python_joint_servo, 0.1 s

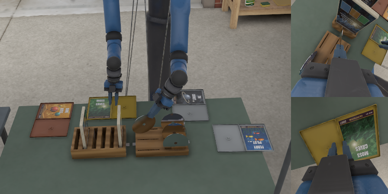R joints -32 6 96 -5 -86 9, 474 11 45, 27 7 -96, 39 -92 5, 22. L joints 24 21 94 34 -97 -52, 603 312 178, 43 -42 -80, -63 -78 7, 0. Torso joints 703. Base. Camera 1722 910 1303, -68 -38 -63, -47 88 -2
right.servo_j([-0.566, 0.108, 1.671, -0.089, -1.509, 0.155])
right.gripper.move(0.022)
left.servo_j([0.418, 0.360, 1.634, 0.596, -1.696, -0.908])
left.gripper.move(0.000)
torso.move(0.703)
base.move(0.000, 0.000, 0.000)

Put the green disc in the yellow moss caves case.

right.servo_j([-0.623, 0.031, 1.729, -0.166, -1.360, 0.284])
right.gripper.move(0.025)
left.servo_j([0.409, 0.246, 1.765, 0.624, -1.674, -0.730])
